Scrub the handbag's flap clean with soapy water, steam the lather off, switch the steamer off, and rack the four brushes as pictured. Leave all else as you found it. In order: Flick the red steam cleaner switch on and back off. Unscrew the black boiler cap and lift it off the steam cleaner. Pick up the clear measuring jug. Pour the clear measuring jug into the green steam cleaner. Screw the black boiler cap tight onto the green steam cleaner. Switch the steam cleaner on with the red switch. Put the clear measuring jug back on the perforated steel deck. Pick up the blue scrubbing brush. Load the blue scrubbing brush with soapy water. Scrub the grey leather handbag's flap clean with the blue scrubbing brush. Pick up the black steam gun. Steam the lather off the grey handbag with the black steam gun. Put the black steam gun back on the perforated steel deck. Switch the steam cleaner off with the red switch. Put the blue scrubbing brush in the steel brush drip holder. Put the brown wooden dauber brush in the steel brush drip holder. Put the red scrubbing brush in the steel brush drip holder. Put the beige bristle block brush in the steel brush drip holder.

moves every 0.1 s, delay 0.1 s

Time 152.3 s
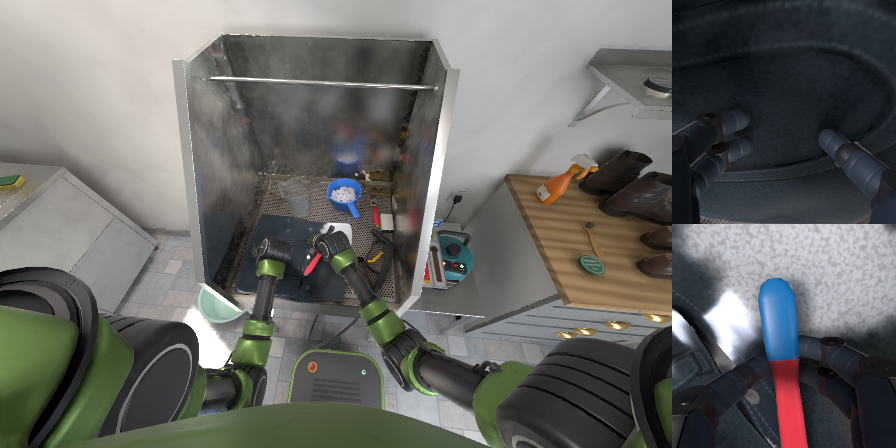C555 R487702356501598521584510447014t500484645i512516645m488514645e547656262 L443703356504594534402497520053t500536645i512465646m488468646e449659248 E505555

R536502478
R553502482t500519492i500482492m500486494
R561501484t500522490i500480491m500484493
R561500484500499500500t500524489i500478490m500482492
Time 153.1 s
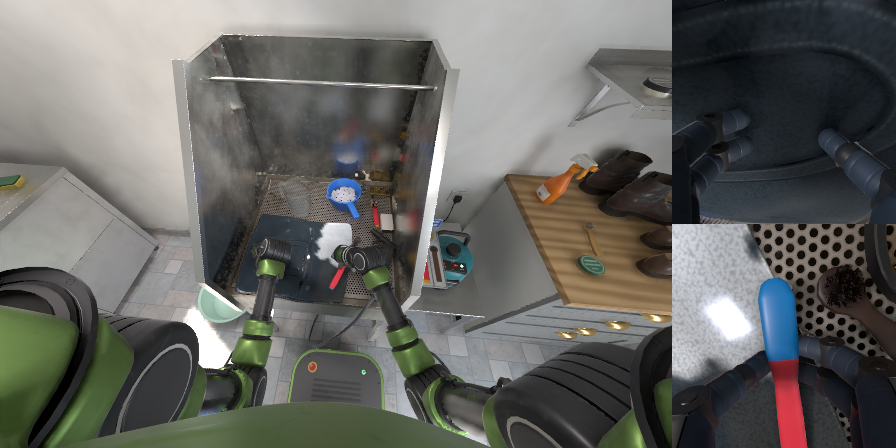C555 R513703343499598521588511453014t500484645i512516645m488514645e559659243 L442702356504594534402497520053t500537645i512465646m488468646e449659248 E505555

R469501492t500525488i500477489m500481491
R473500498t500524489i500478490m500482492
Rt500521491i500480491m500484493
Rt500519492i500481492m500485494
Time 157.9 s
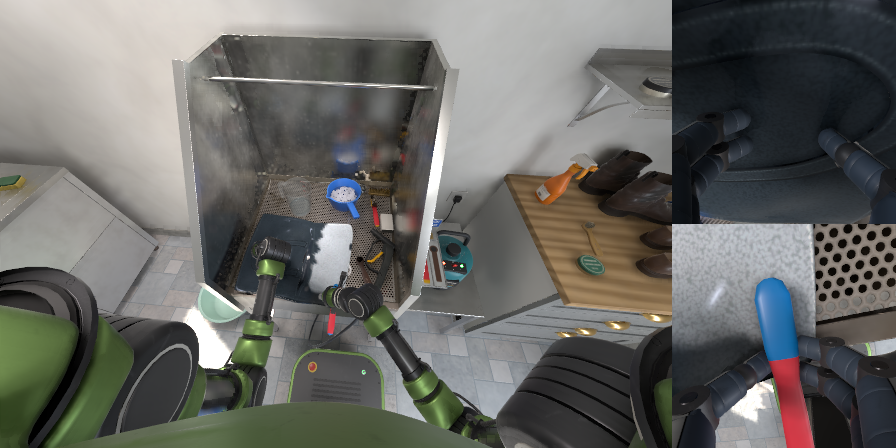C555 R496703312494598521597510479014t500484645i512516645m488514645e568657231 L442702356504594534402497520053t500536646i512466646m488468646e448659248 E505555

R438497506
R456496493t500520491i500486495m500486495
R477496482t500522489i500484494m500484493
R506499477t500525487i500481493m500482492
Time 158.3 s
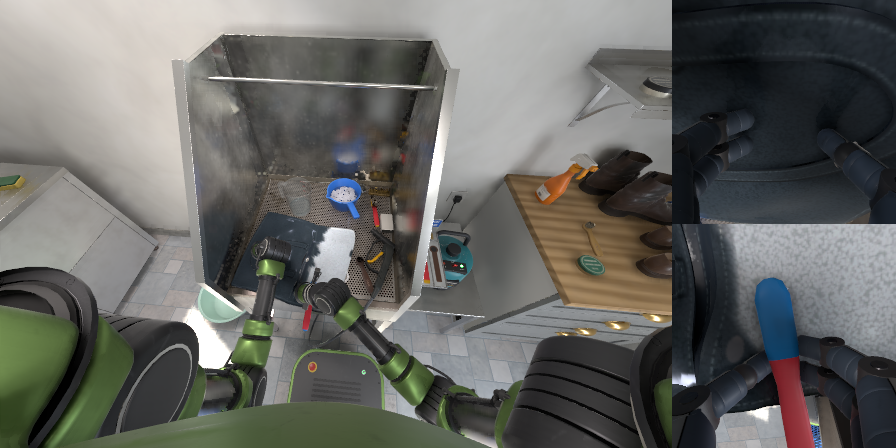C555 R478702313494598521597510478013t500485644i512517646m488515646e562659240 L443703356504594534402497520049t500535645i512469645m488468646e449659248 E505555

R531501477t500526485i500478490m500479490
R554502480t500525486
R567502483i500477490
R569501485
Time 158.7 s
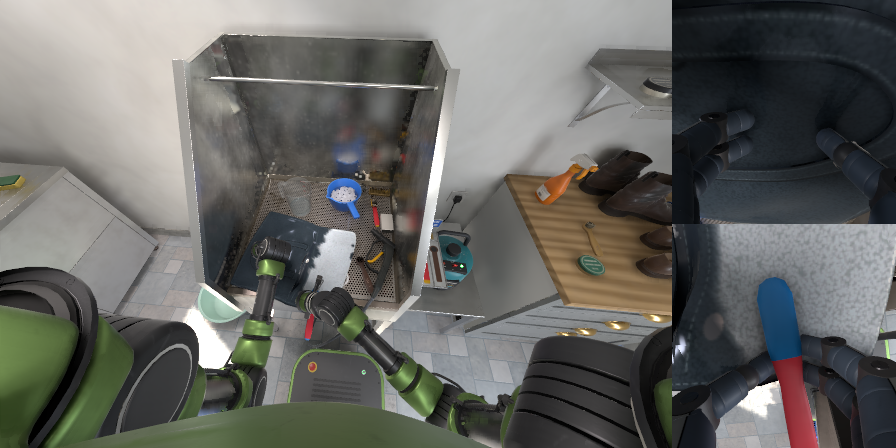C555 R488702306494598520597511479013t500487643i512517646m488515646e572657229 L443703356504594534402497521049t500535645i512469645m488468646e449659248 E505555

R558500486
R522500492
R483500499 Lt500498500
R450500508t500520491i500481493m500482493
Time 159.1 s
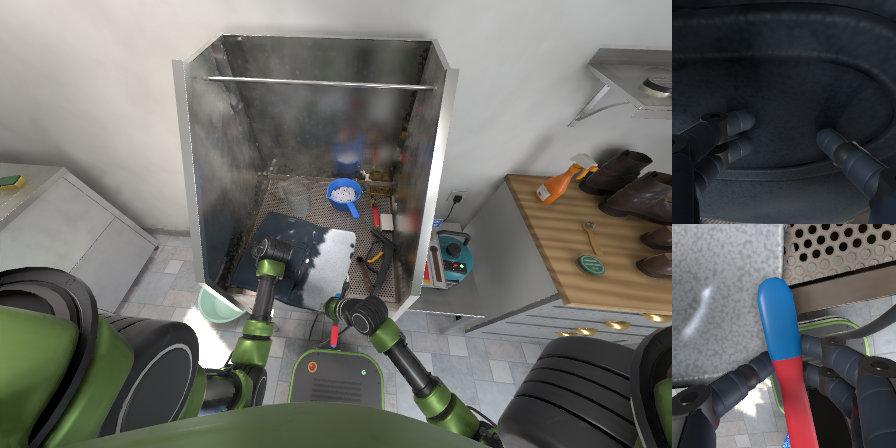C555 R503702302493598520597511479013t500487643i512517646m488515646e577654221 L442703356504594534402497521049t500535645i512469646m488468646e448659248 E505555

R434499512t500516493i500483494m500485494
R431498513
R438496511
R458497507
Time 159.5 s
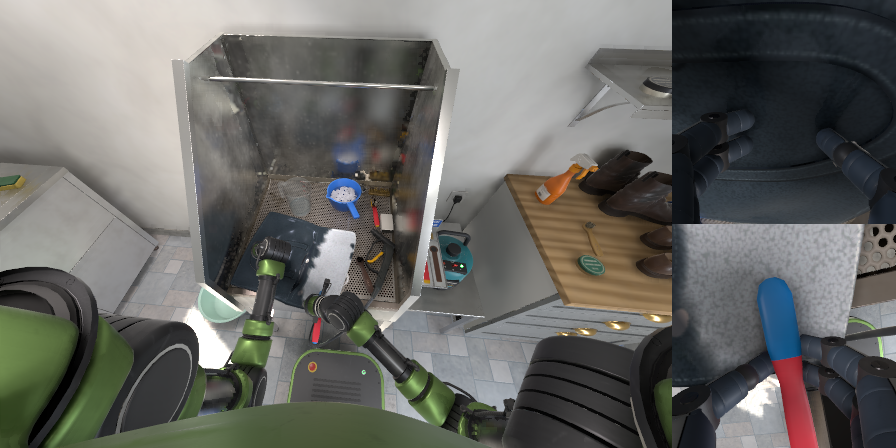C555 R483702306494598521597510478013t500486644i512518646m488515646e567658236 L442703356504594534402497520049t500535645i512469646m488468646e449659248 E505555

R478498504
Rt500518492i500482493m500484493
Rt500521490i500479491m500481492
Rt500523488i500477490m500479491
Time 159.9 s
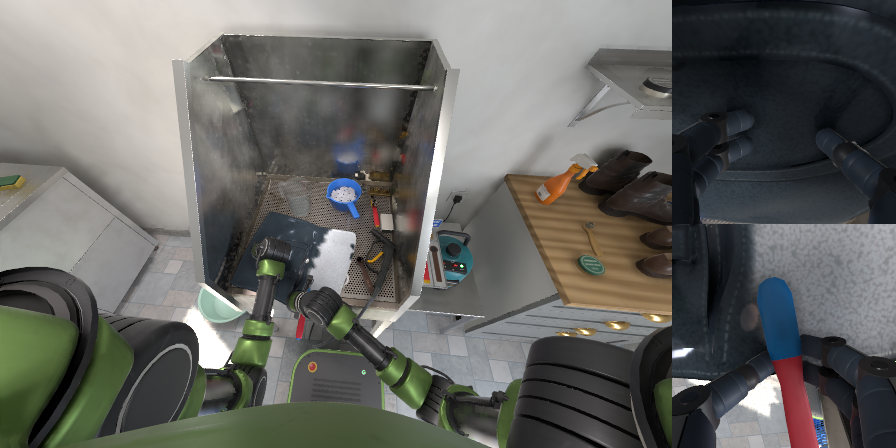C555 R475701307494598520597510478013t500486643i512518646m488515646e563659240 L442703356504594534402497521049t500534645i512469646m488468646e449659248 E505555

Rt500525487i500476489m500478490
hold
Rt500524487
hold
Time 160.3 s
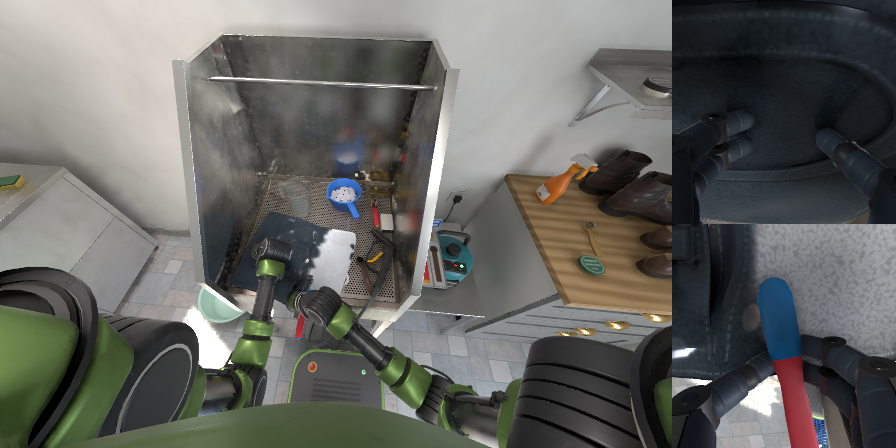C555 R475701307494598521597511478013t500487643i512517646m488515646e563659239 L442703356504594534402497521049t500534645i512469646m488468646e449659248 E505555

hold
hold
R501487499 L500491499
R505474497500499498500 L502477499500498499500t500502500i500495501m500497500
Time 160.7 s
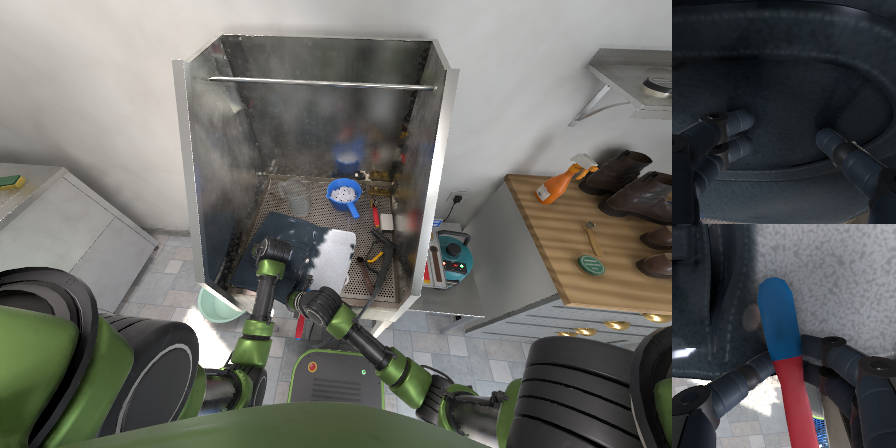C555 R475700307494598520597511479013t500487643i512518646m488515646e563659239 L442702356504594534402497521049t500534645i512468646m488468646e449659248 E505555

R521469491499498492500 L508468501502494495500t500507500i500491501m500492501
R540475483498497485500 L517466503505489489500t500511500i500490500m500489500
R557484476497497479500t500519491i500480491m500482492 L528470506508484482500i500492500m500490500
R567492472497496475500t500518492i500480492 L536476508510479476500m500494500
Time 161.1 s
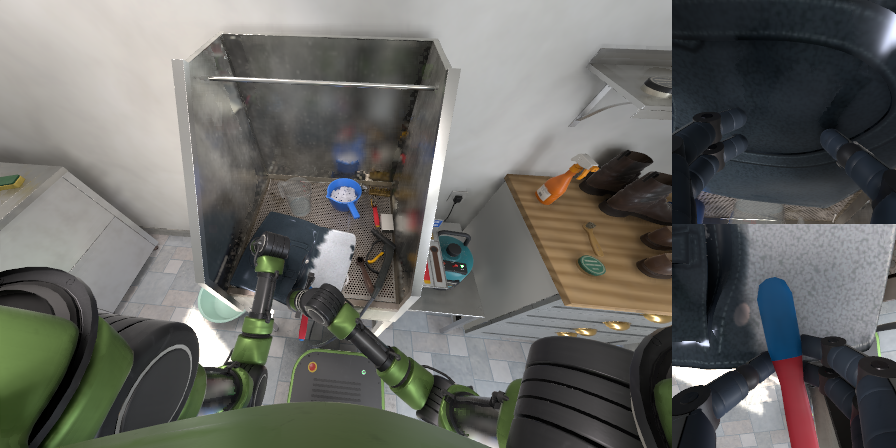C555 R486692303506598519598497481013t500487643i512517646m488515646e565658237 L447692357510592539401506511067t500543645i512458647m488459646e449659249 E505555

R571496470497496473500t500521490i500478491m500480491 L541482510510476472500
R573499470496496472500t500524488i500476489m500478490 L543486510509474471500
R573500470496496471500 L544488510508474471500
R574501470497496471500 L544489509506473471500
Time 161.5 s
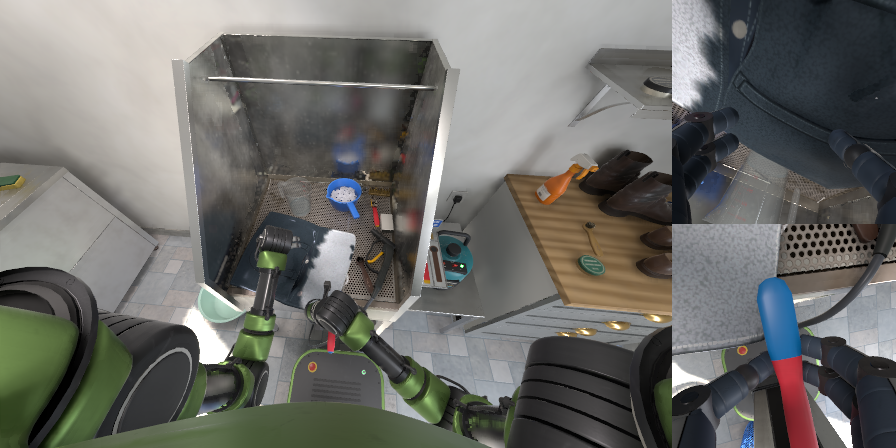C555 R506691294531594516595471486013t500487643i512517646m488515646e573657232 L460687360523582552406533488071t500545645i512457647m488456647e449659252 E505555

R574502471497496470500 L545491508503473470500
R574504472497496469500 L546492507501473470500
R574507473497495468500 L546494507498472471500
R575509474498495468500 L546496506496472472500
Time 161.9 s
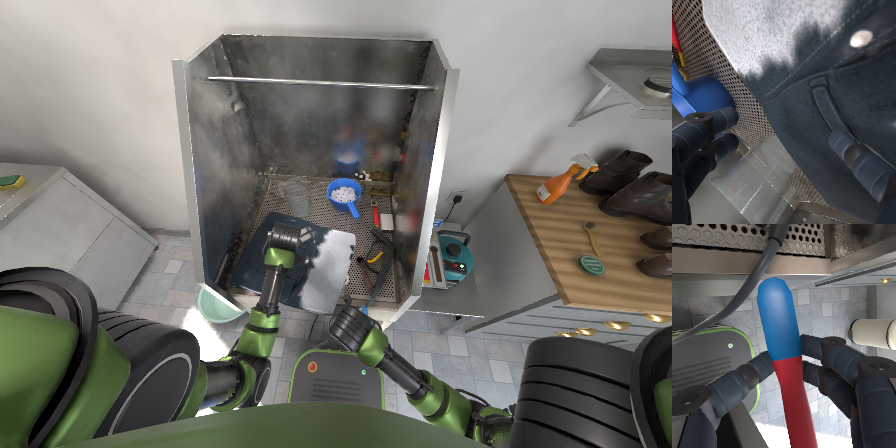C555 R534692284563576516578438492013t500487643i512517646m488515646e583654226 L477684364531570565435565461071t500545645i512457647m488456647e450659255 E505555

R575510476498495467500 L546499506493471473500
R576511478499495467500 L546502505490471474500
R576511479500494466500 L546503504488471475500
R576512481501493466500 L545504504486471476500
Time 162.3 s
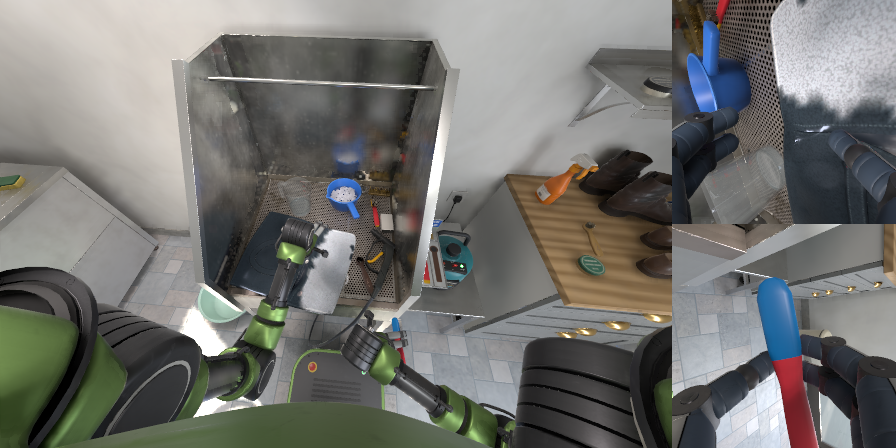C555 R557694278583552518554416497013t500487643i512517646m488515646e594649220 L490684366529567568468574441071t500545645i512457647m488456647e453658261 E505555

R576511481501493465500 L544504502484471477500
R576510482501492464500t500522489i500478490m500480491 L543503502482471478500
R577509481501491464500i500477490m500479491 L543502500480472480500
R575507481501491464500t500524488i500476489m500478490 L541500499479473482500
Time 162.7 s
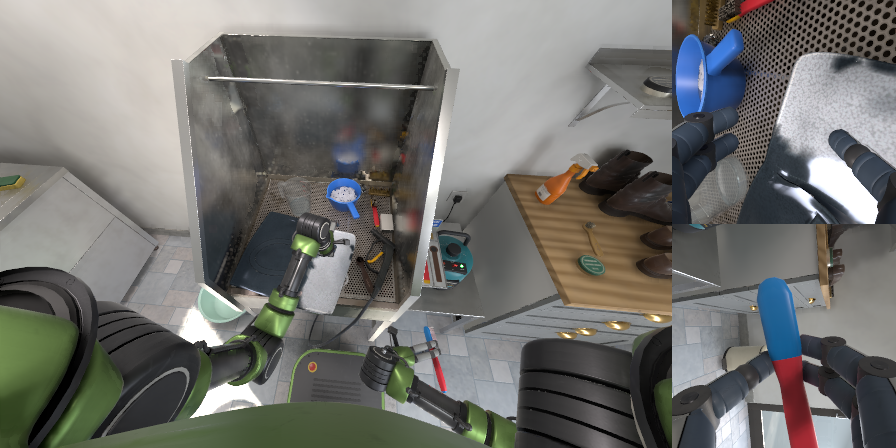C555 R586697271596510528511401499013t500486643i512517646m488515646e605643218 L507685367524573563515562423071t500545645i512457647m488456647e457657270 E505555

R567505483501491469500t500522490i500478490m500480491 L536499497480476485500
R557502485500492473500t500516493i500482492m500484493 L530499496482479488500
R549501487500493477500i500483493 L526499496484482490500
R542500489500495481500e512492503 L521499496486485492500
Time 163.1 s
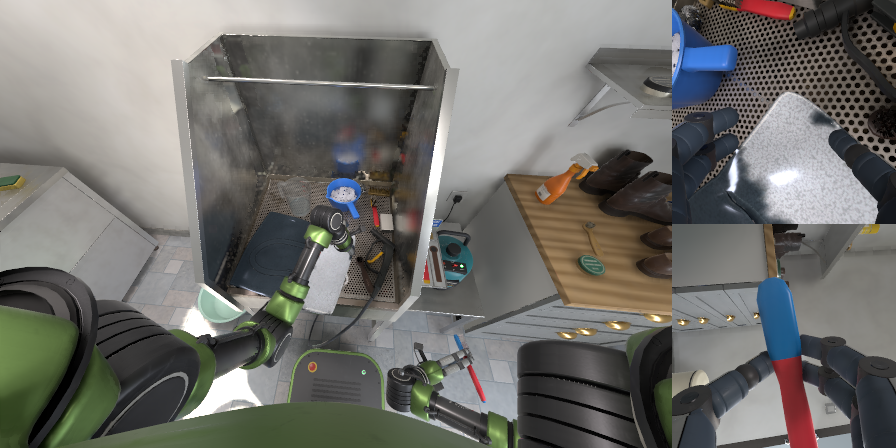C555 R606698266590478537477403498013t500486644i512517646m488515646e613638220 L518685366520583552544540419071t500545645i512457647m488456647e461654277 E505555

R532499492501496485500m500485494e497494476 L516499496489489494500
R525499492500497489500 L512499496491492496500
R520498492500497490500 L510500495493493497500
R519498493500497491500 L509499495493493497500
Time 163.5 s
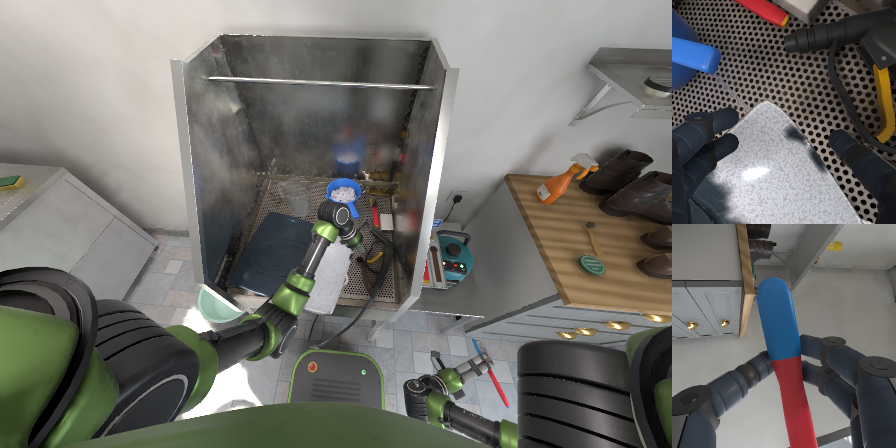C555 R616698264584464541462407497013t500486644i512517646m488515646e613636215 L523686365519587544555528421071t500545645i512457647m488456647e464653280 E505555

R519499495500497491500 L510500496493493497500
R520499495500497491500 L510500497492494497500
R522498494500497490500 L511501496492493497500
R537495490499495484500 L517501492486488495500
